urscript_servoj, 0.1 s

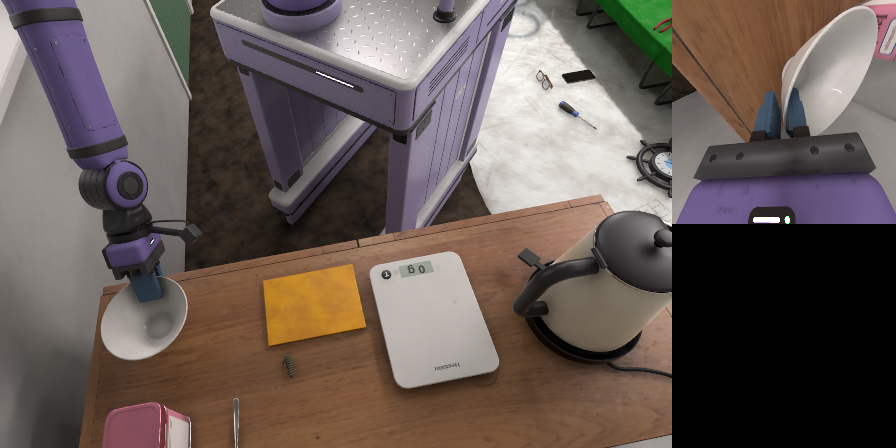R joints 9 60 28 98 -12 -2 56, 929 122 68, 42 41 -81, 57 57 59, 13. Camera 963 589 713, -41 -36 -84, -57 82 -7
servoj([0.1591, 1.0507, 0.4831, 1.7104, -0.2011, -0.0429, 0.9843])
rq_move(220)

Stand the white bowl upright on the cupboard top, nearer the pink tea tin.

servoj([0.1745, 1.0911, 0.4876, 1.6879, -0.2148, -0.0544, 0.9665])
rq_move(254)
